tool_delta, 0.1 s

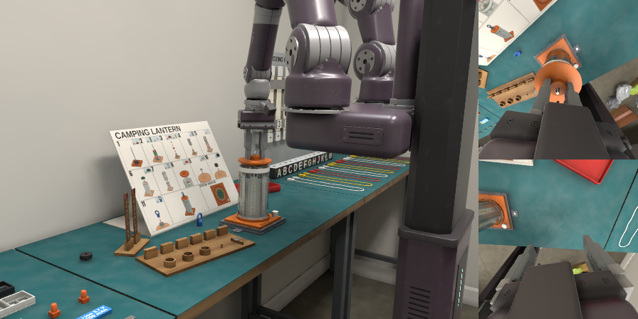R 197 190 1416, 1 100 -1, 33 0 94, 94. L 48 204 1211, -1 100 0, 98 1 19, 30. Base. Camera 407, 0 18 98, 100 -2 0

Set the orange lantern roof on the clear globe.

R500500500500500500500 L500500505500500500490 B500500500
